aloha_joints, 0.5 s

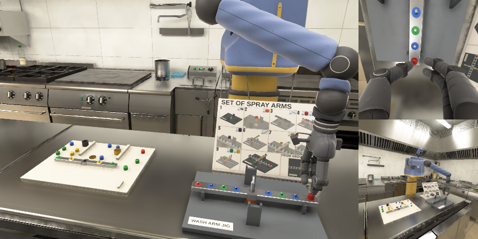R joints 90 5 -113 71 -68 7 -20, 853 91 108, 0 0 -100, -100 4 0, 23, tips 0 -24 177, 15 22 179, -15 22 178. Torso joints 901. Base. Camera 1563 -193 565, -92 -17 -36, -18 98 0
[1.578, 0.080, -1.980, 1.243, -1.187, 0.128, -0.345, 0.15, 0.000, -0.024, 0.177, 0.015, 0.022, 0.179, -0.015, 0.022, 0.178, 0.901, 0.000, 0.000, 0.000]

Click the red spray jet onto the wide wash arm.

[1.561, 0.084, -1.981, 1.258, -1.179, 0.110, -0.334, 0.16, 0.000, -0.024, 0.177, 0.015, 0.023, 0.178, -0.015, 0.022, 0.178, 0.900, 0.000, 0.000, 0.000]
